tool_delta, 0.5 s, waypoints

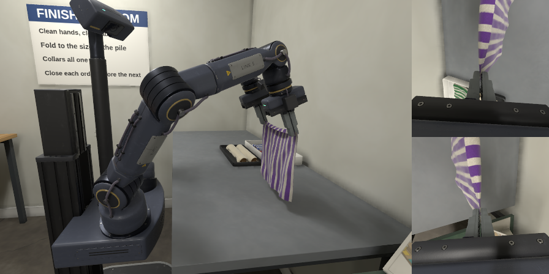R 259 124 636, 39 92 6, 91 -39 13, 2. L 226 124 847, 39 92 6, -91 40 -13, 2. Base. Camera 401, 0 22 97, 100 -1 0

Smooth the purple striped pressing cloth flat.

R497507542493500500501 L503492543506500500501 B500500500
